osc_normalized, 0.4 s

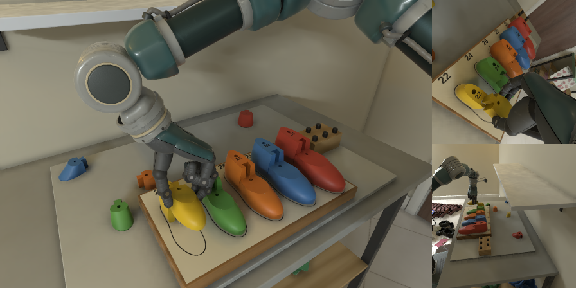R 445 47 919, -16 20 -97, -15 -97 -17, 35, tips 16 20 124, 25 70 125, 7 71 125, -10 43 56, -22 42 51. Base. Camera 167 221 1226, 63 -56 -54, -67 -74 -1

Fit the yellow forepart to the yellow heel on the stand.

[0.008, 0.015, -0.018, -0.129, 0.024, -0.008, 0.58, 0.000, 0.000, 0.000, 0.000, 0.000, 0.000, 0.000, 0.000, 0.000, 0.000, 0.000, 0.000, 0.000, 0.000, 0.000, 0.000, 0.000, 0.000]
